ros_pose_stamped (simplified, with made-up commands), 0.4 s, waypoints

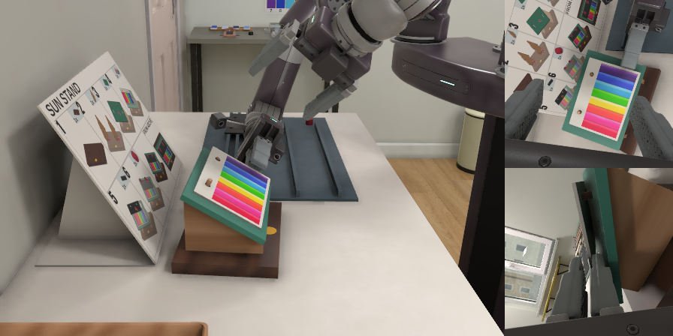R 574 160 93, 35 93 -8, 43 -24 -87, 10. L 561 259 253, 46 -60 -66, -76 12 -64, 94. Base. Camera 826 981 443, -26 -89 -38, -96 28 1
right_pose: {position: {x: 0.5735, y: 0.1604, z: 0.0934}, orientation: {x: -0.732, y: -0.055, z: -0.287, w: 0.615}}
right_gripper: {position: 0.0104}
left_pose: {position: {x: 0.5614, y: 0.2586, z: 0.2527}, orientation: {x: -0.517, y: 0.750, z: -0.413, w: 0.023}}
left_gripper: {position: 0.0940}
base: {forward: 0.0000, left: 0.0000, turn_left: 0.000}

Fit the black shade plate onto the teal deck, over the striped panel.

right_pose: {position: {x: 0.5619, y: 0.1358, z: 0.1004}, orientation: {x: -0.729, y: -0.056, z: -0.288, w: 0.618}}
left_pose: {position: {x: 0.5611, y: 0.2584, z: 0.2525}, orientation: {x: -0.517, y: 0.750, z: -0.412, w: 0.022}}
base: {forward: 0.0000, left: -0.0008, turn_left: 0.001}
